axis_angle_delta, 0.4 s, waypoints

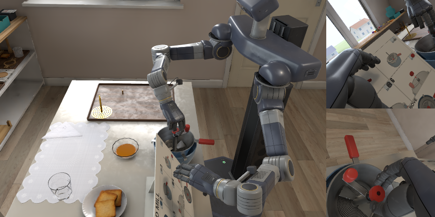R 424 102 181, 0 -1 -100, -36 93 -1, 26, tips 14 26 125, 24 66 126, 6 67 126, -10 40 66, -21 39 59. L 473 408 221, 15 -48 -87, -51 71 -48, 96, tips 15 12 123, 21 -106 124, 4 -106 125, -13 -107 122, -28 -104 102. Base. Camera 771 953 992, -25 -75 -61, -95 31 2

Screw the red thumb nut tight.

right position: -0.1 -0.1 -0.1; rotation: 0.00 -0.01 -1.00 34.3; gripper: 0.9; thumb: 0.3 1.9 -0.7; index: -0.2 -0.9 -0.3; middle: 0.0 -0.8 -0.3; ring: 0.0 0.0 -0.5; little: 0.1 0.0 -0.3
left position: 0.0 -0.1 0.0
base: 0.0 0.0 0.0
